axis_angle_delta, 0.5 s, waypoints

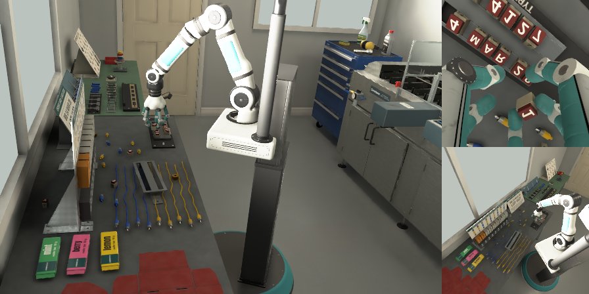R 494 -38 87, 1 -6 -100, -18 98 -6, 48, tips 0 -32 147, 31 -10 146, 19 25 146, -19 25 147, -31 -10 146. Base. Camera -221 1751 883, 19 -89 -42, -97 -24 8

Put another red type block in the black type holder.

position: 5.5 -13.2 -0.8; rotation: -0.03 0.00 1.00 15.3; gripper: 4.6; thumb: 0.0 0.0 0.0; index: 0.0 0.0 0.0; middle: -0.2 0.0 -0.1; ring: 0.1 0.0 0.0; little: 0.0 0.1 0.0
base: 0.0 0.0 0.0
